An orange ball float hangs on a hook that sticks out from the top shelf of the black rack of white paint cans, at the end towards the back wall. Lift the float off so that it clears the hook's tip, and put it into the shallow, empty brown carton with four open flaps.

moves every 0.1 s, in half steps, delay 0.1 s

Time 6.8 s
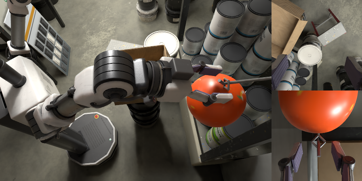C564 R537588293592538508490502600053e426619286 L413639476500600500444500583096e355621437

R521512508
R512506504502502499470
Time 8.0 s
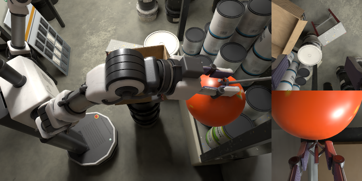C564 R540589294592538508491501600029e432621290 L413639476500600500444500583096e354621437

R467480499
R469484500499500503500
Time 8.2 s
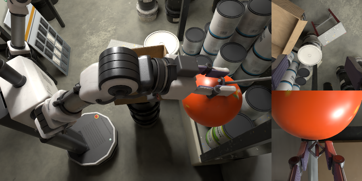C564 R537587294592538507491502600029e430621290 L413639476500600500444500583096e354621437

R472492500500498504500
R473496505499498505500
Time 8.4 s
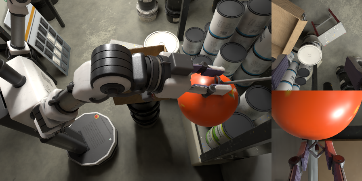C564 R535586294592539508491502600029e429620290 L413639476500600500444500583096e354621437

R470498511500500507500
R469498521499500510500
